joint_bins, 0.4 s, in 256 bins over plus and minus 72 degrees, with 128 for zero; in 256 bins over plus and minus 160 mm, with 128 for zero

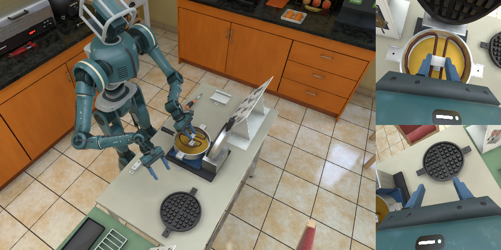R joints 26 46 -28 104 26 -74 -137, 559 -344 173, 63 -14 -76, -22 -98 0, 70. L joints 46 0 -61 81 7 -86 -121, 555 -41 149, 61 2 -79, 1 -100 -2, 33. Torso joints 487. Base. Camera 1060 -941 1358, -35 58 -74, 86 52 1

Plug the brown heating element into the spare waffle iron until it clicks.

128 128 128 128 128 128 128 163 127 127 127 123 127 132 129 0 128 128 128 128
